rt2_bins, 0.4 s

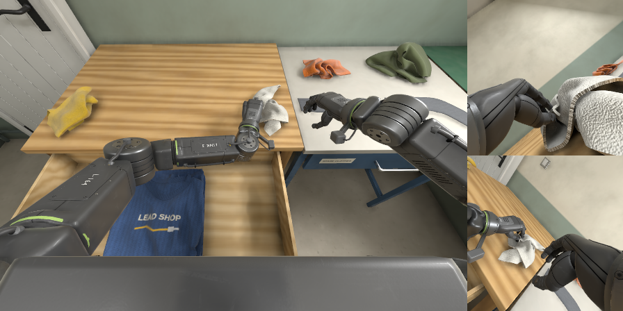R 484 -219 271, 32 12 -94, 88 33 34, 35, tips 12 16 104, 18 63 106, 4 63 105, -11 63 102, -23 65 92. L 618 -89 186, 80 -17 -57, -56 13 -82, 3, tips 14 -28 105, 18 -44 106, 3 -43 106, -11 -39 103, -23 -40 92. Base. Head 0 57. Camera 123 -2 640, 54 0 -84, 0 -100 0

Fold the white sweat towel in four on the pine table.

0 128 128 128 128 128 128 145 128 128 128 128 128 128 128 128 128 128 128 128 128 128 128 128 128 127 128 128 128 255 128 125 126 128 129 127 128 130 127 128 128 128 128 128 128 128 128 128 128 128
